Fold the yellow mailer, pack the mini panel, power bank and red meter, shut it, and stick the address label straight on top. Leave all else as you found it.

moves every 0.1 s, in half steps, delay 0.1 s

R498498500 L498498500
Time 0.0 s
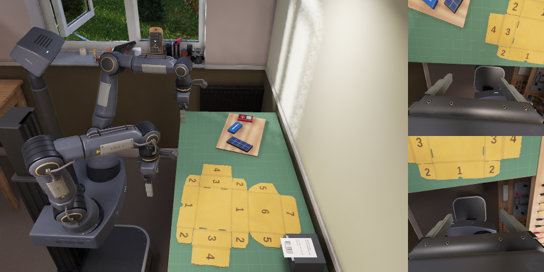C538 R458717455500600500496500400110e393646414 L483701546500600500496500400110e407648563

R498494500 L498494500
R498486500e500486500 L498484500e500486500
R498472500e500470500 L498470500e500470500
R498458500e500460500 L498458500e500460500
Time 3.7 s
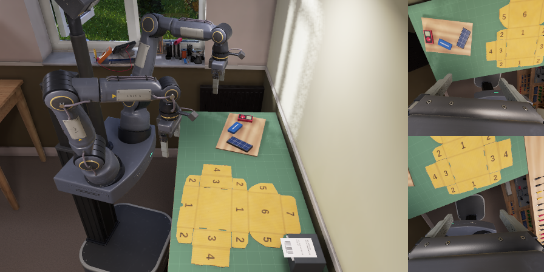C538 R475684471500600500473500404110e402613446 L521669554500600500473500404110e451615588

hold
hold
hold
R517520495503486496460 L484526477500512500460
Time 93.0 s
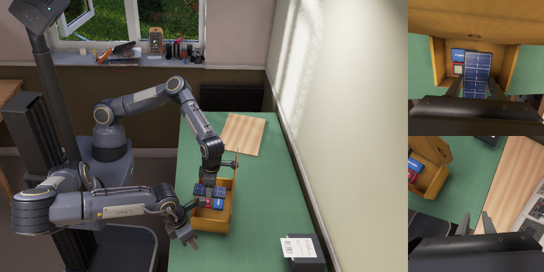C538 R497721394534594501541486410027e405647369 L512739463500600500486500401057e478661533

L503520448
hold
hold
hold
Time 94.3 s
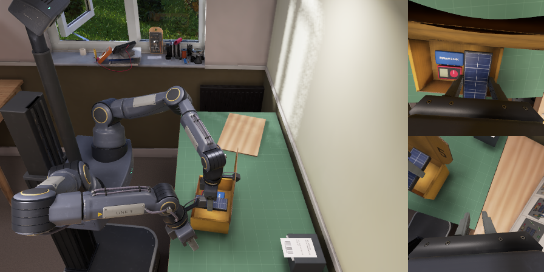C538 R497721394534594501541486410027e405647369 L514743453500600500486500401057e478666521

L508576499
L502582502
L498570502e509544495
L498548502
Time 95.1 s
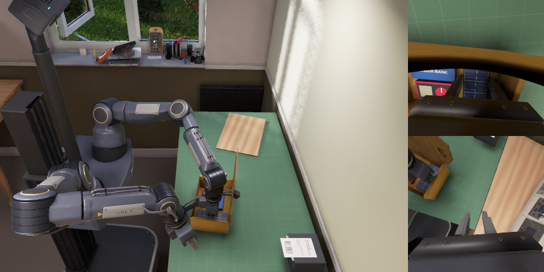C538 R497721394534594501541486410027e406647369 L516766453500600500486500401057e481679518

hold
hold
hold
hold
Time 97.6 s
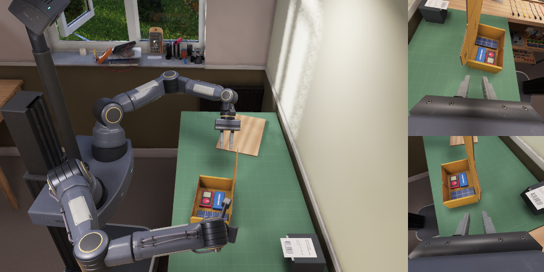C538 R523725413515577562597501475027e434686365 L533726517495575435400496503028e465685592

R525496529507482495500 L542492467495518493500
R507496509
hold
L498498500
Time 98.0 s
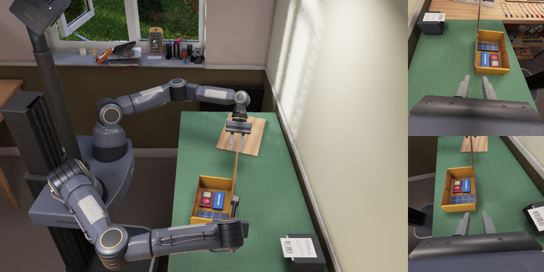C538 R528725418509573568599500486027e444690372 L541725512490573432401500515028e474688579

hold
Le501490496
Le499470496
Le499458492
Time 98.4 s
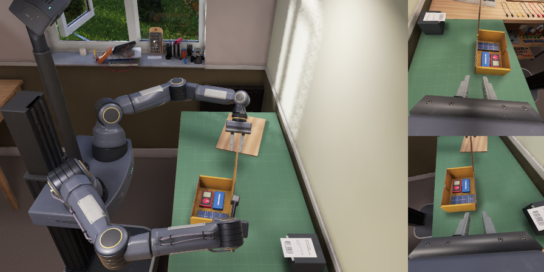C538 R528725417510573567599500486027e444690372 L541725512490573433401500514028e474687579

Le498456489
R498498500 Le498456486
Le499458484
Le499460480
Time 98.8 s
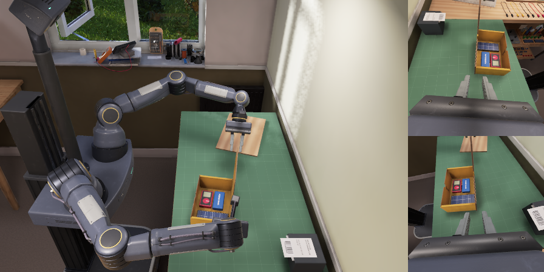C538 R528725417510573567599500486027e444690372 L541725511490573433401500514028e473678578

Le500462478
Le500464476
Le501466474
L496500501e501470474
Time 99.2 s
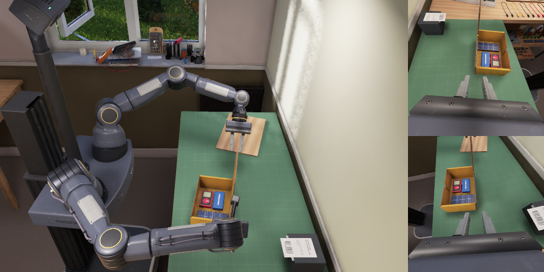C538 R528725417510573567599500486027e444690372 L541725511490573433401500514028e473669574

Le501472470
Le502480474
hold
hold
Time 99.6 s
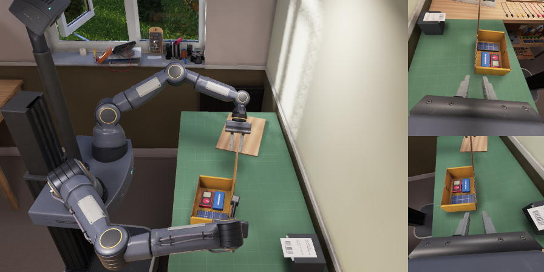C538 R528725417510573567599500486027e444690372 L541725511490573433401500514028e473662568

hold
hold
R498498502e500478502
Re497454504
Re501446508
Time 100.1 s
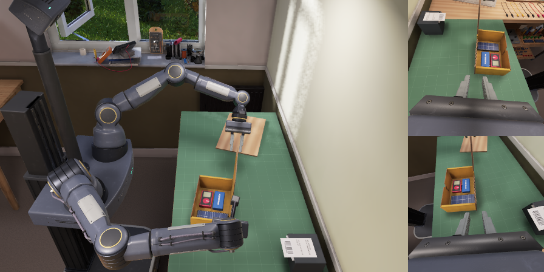C538 R528725417510573567599500486027e444688372 L541725511490573433401500514028e473662568

Re504448513
Re505450515
Re505454517
Re507456519
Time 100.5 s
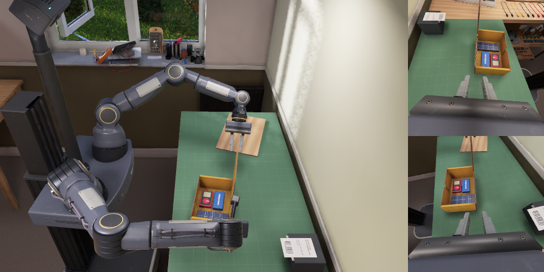C538 R528725417510573567599500486027e444677374 L541725511490573433401500514028e473662568

Re510458524
Re510460526
Re512464526
R498498502e513466529
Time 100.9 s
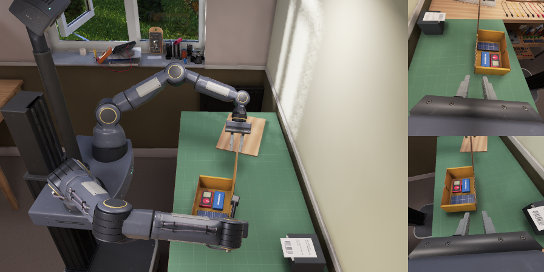C538 R528725417510573567599500486027e445667378 L541725511490573433401500514028e473662568

Re515468531
Re515472533
Re515476531
hold
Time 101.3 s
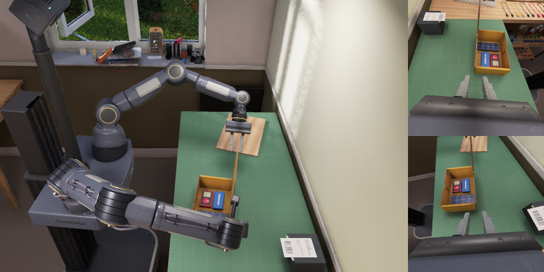C538 R528725417510573567599500486027e447659385 L541725511490573433401500514028e473662568

hold
hold
R500506514 L496504485498500500500
R501512531500500498500e510498512 L495510469
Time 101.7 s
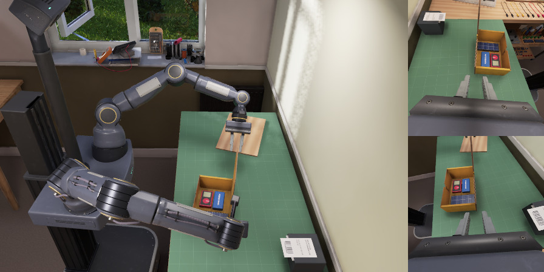C538 R528725417510573567599500486027e448657387 L541725511490573433401500514028e473662568

R504518547 L492518452
R505518552 L491520448
R504512537 L494512466
L496502489
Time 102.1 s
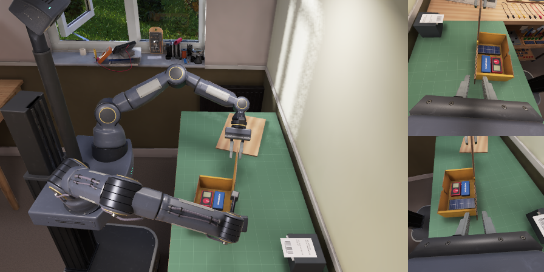C538 R529728425510573568599499486027e450657389 L540728504490573432401500515028e474663565

hold
R498498500500500500472 L498498502500498498472
hold
L498498502500500500500
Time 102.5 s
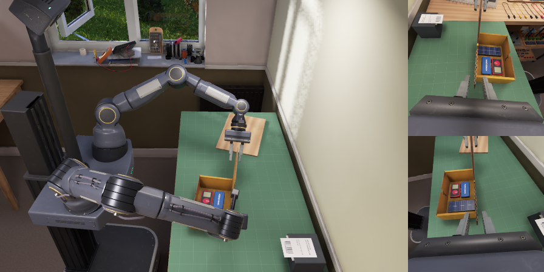C538 R530729428510573568599499486027e450657390 L540729501490573432401500514028e474663565

hold
hold
hold
hold
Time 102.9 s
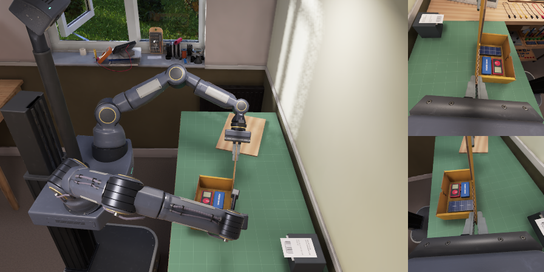C538 R530729428510573568599499486003e451657390 L540729501491573432401501514002e474663565

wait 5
L496498499
hold
hold
hold
R489498504500524500500 L488498498500476500500
R481498507500550500500 L480498499500450500500
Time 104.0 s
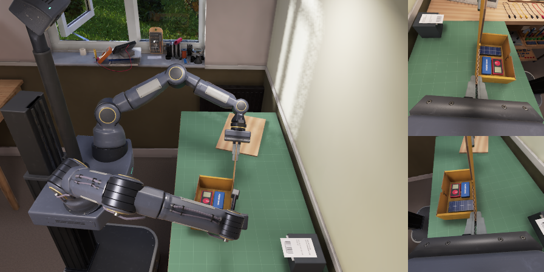C538 R530729428510573568599500486002e451657390 L540729501491573432401501514002e474662565

R473498514500566498500 L470498495500434500500
R475498518500576500500 L469500491500426502500
R474498524500582500500 L468500484500420502500
R475498526500582500500 L469500480500418502500
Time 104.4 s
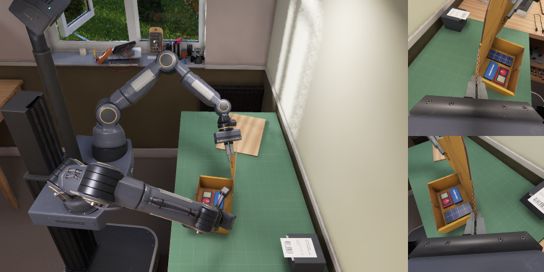C538 R526730429535573559586499450002e437643388 L536729501517573433403501476002e463648571

R481500527500570502500 L473500479500428502500
R489500527502562502500 L479502480500438502500
R492500525502556500500 L481502479500442502500
R493500527500554500500e520468595 L485504479500444502500
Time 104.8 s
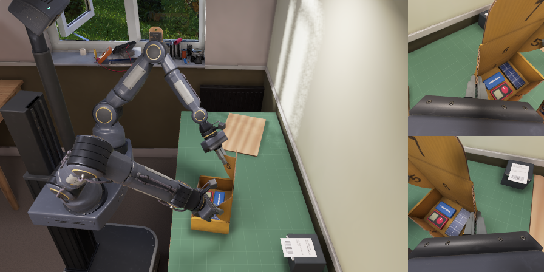C538 R521730434563573526538500408002e433630400 L531729497554572457437500423002e455631556

R496500526500554500500e522476597 L487504480500446502500e463474349
R498500524500550500500 L489504482500448502500e454488344
R500500522500544500500 L493504484502456502500e448504343
R501500518502538502500 L494508487501460504500e436524331
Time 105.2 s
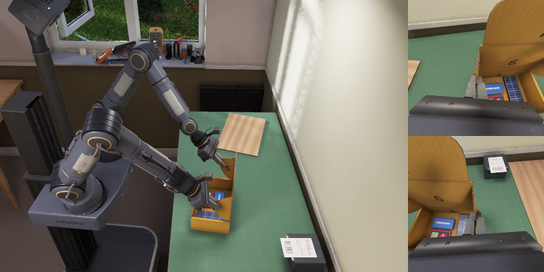C538 R520730438569573501502500400002e437625420 L528729493566572479470500405002e446624523

R498502514500530498500 L493510491500468500500e447534363
R490506510498516489500e514506527 L488516498498482489500e500512478
R485510505497504483500e515510509 L485514504497494481500e546494563
R483512505495502481500e521516498 L484516507498500479500e554502564
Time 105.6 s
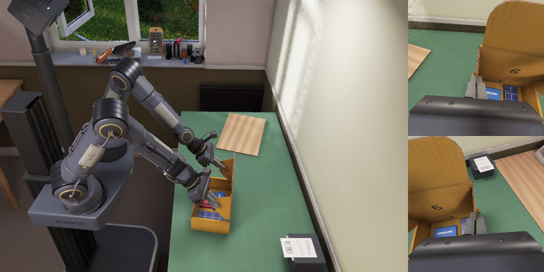C538 R520730441570569483476501403002e440625430 L527730490572569497497500400002e438627503

R477520504493502468500 L481522507496500467500
R471526505492500454500 L472530507494498454500
R471532505491500448500 L471536505491498448500
R475534506491500448500 L475536504491498448500
